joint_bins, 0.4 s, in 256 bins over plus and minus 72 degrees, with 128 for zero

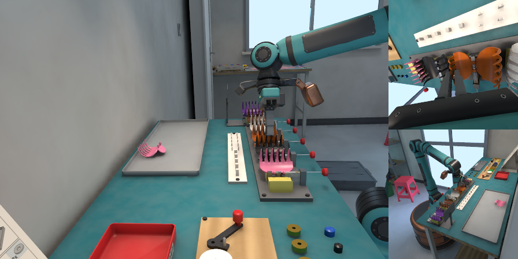R joints 42 -23 127 22 83 158, 362 -156 86, 16 36 -92, -37 -84 -39, 9. Camera 826 580 365, -29 -91 -29, -95 32 -5

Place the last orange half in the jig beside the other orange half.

128 128 128 128 128 128 54
